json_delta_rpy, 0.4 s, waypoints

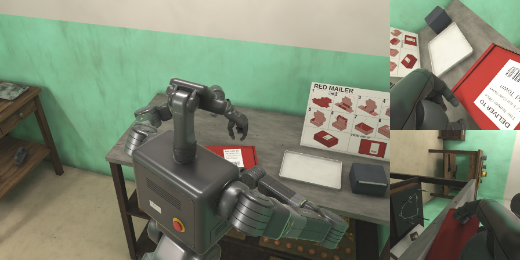R 317 120 880, 54 54 -64, -71 71 -1, 88, tips 15 -5 124, 24 98 125, 6 99 125, -10 40 66, -21 40 59. L 497 178 960, -1 0 -100, -43 90 0, 11, tips 15 -29 124, 15 -65 125, 7 -44 74, -10 -40 66, -22 -39 59. Base. Camera -533 -557 1944, 58 56 -60, 68 -73 -3

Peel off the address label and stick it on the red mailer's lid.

{"right": {"position": {"x": 17.0, "y": 33.2, "z": 0.5}, "rotation": {"roll": 0.3, "pitch": 0.0, "yaw": -11.0}, "thumb": {"thumb_x": -0.1, "thumb_y": 0.1, "thumb_z": 0.0}, "index": {"index_x": -0.1, "index_y": -0.4, "index_z": 0.0}, "middle": {"middle_x": -0.2, "middle_y": 0.1, "middle_z": 0.3}, "little": {"little_x": -0.5, "little_y": 0.1, "little_z": -0.4}}, "left": {"position": {"x": -0.2, "y": 0.6, "z": -0.3}, "rotation": {"roll": 0.0, "pitch": -0.1, "yaw": 0.1}, "grip": 0.12, "thumb": {"thumb_x": 0.1, "thumb_y": 0.0, "thumb_z": 0.0}, "index": {"index_x": -0.3, "index_y": -0.3, "index_z": 0.0}, "middle": {"middle_x": -0.1, "middle_y": 0.0, "middle_z": -0.5}, "ring": {"ring_x": -0.1, "ring_y": -0.2, "ring_z": -0.2}, "little": {"little_x": 0.2, "little_y": -0.1, "little_z": -0.1}}}
